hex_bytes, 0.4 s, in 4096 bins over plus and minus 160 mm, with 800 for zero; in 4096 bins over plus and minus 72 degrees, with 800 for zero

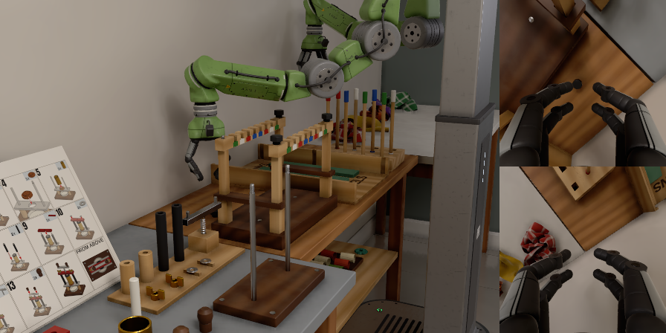R 234 264 2264, -3 100 -2, -90 -3 -44, 33, tips 18 -25 147, 18 25 147, -18 24 146, -18 -25 147. L -114 419 1475, 2 100 -6, -99 1 -16, 29, tips 19 22 147, 18 -22 147, -18 -23 147, -18 23 147. Base. Camera 1301, 0 26 96, 100 2 0

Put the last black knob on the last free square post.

800800800800800800BD3800800800800800800800800800800800800788742A988007A4740C5B800800800800800800800800800800800800800800800
